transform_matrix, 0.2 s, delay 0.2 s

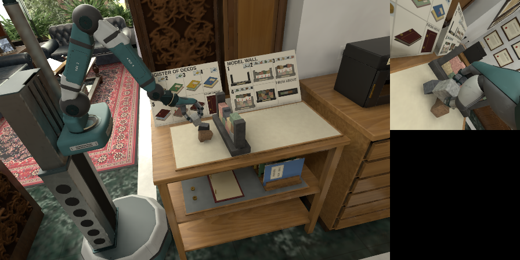R 555 -7 124, 26 -16 -95, 95 19 23, 32, tips 15 21 124, 24 67 125, 7 67 126. Base. Camera 411 -934 733, 12 80 -59, 97 -22 -11
matrix: -0.138 0.955 0.263 0.555 0.969 0.186 -0.164 -0.007 -0.206 0.232 -0.951 0.124; gripper: 0.032; thumb: 0.015 0.021 0.124; index: 0.024 0.067 0.125; middle: 0.007 0.067 0.126
base: 0.000 0.000 0.000

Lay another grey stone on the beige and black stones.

matrix: -0.005 0.966 0.257 0.626 0.987 0.045 -0.151 -0.058 -0.158 0.253 -0.955 0.181; gripper: 0.016; thumb: 0.015 0.032 0.122; index: 0.023 0.062 0.124; middle: 0.006 0.061 0.124
